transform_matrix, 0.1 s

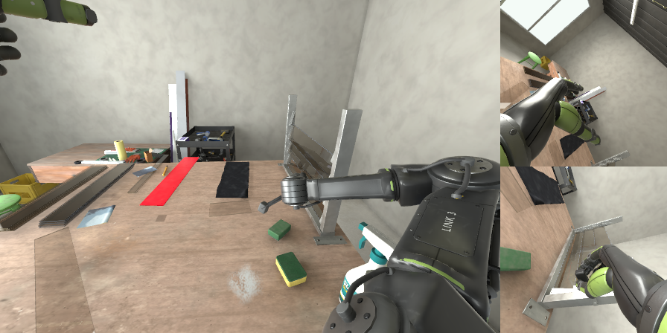R 326 -616 202, -16 -62 -77, 77 -57 30, 17, tips 13 31 124, 21 62 125, 4 63 126, -13 57 121, -28 59 110. L 382 -100 631, 43 -90 8, -90 -44 -2, 96, tips 15 12 123, 21 -106 124, 4 -106 125, -13 -107 122, -28 -104 102. Camera 81 -71 576, 61 -68 -41, -75 -66 0
right matrix: 0.621 0.768 -0.155 0.326 0.547 -0.566 -0.616 -0.616 -0.562 0.298 -0.772 0.202; gripper: 0.017; thumb: 0.013 0.031 0.124; index: 0.021 0.062 0.125; middle: 0.004 0.063 0.126; ring: -0.013 0.057 0.121; little: -0.028 0.059 0.110
left matrix: -0.057 -0.899 0.435 0.382 0.066 -0.438 -0.897 -0.100 0.996 -0.023 0.084 0.631; gripper: 0.096; thumb: 0.015 0.012 0.123; index: 0.021 -0.106 0.124; middle: 0.004 -0.106 0.125; ring: -0.013 -0.107 0.122; little: -0.028 -0.104 0.102

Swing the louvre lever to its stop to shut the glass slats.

right matrix: 0.625 0.767 -0.148 0.329 0.557 -0.571 -0.603 -0.614 -0.547 0.294 -0.784 0.213; gripper: 0.053; thumb: 0.015 0.011 0.124; index: 0.021 0.079 0.125; middle: 0.004 0.080 0.126; ring: -0.012 0.081 0.121; little: -0.028 0.081 0.110
left matrix: -0.057 -0.899 0.435 0.382 0.068 -0.438 -0.896 -0.100 0.996 -0.022 0.086 0.631
